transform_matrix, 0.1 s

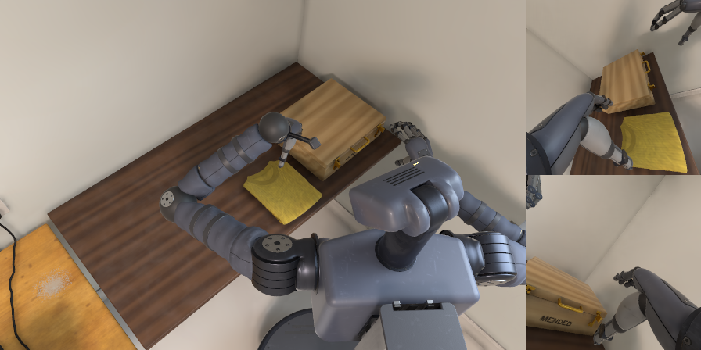R 537 -184 181, 74 26 -62, 58 21 79, 96, tips 15 -12 123, 21 106 124, 4 107 125, -13 107 122, -28 104 102. L 480 156 242, 0 0 -100, -89 45 0, 96, tips 15 12 123, 21 -106 124, 4 -106 125, -13 -107 122, -28 -104 102. Base. Camera -315 302 1266, 57 -5 -82, -4 -100 4
right matrix: -0.338 0.581 0.740 0.537 0.941 0.211 0.264 -0.184 -0.003 0.786 -0.618 0.181; gripper: 0.096; thumb: 0.015 -0.012 0.123; index: 0.021 0.106 0.124; middle: 0.004 0.107 0.125; ring: -0.013 0.107 0.122; little: -0.028 0.104 0.102
left matrix: -0.448 -0.894 0.001 0.480 -0.894 0.448 0.000 0.156 -0.001 0.000 -1.000 0.242; gripper: 0.096; thumb: 0.015 0.012 0.123; index: 0.021 -0.106 0.124; middle: 0.004 -0.106 0.125; ring: -0.013 -0.107 0.122; little: -0.028 -0.104 0.102
base: 0.000 0.000 0.000

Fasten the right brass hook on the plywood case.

done
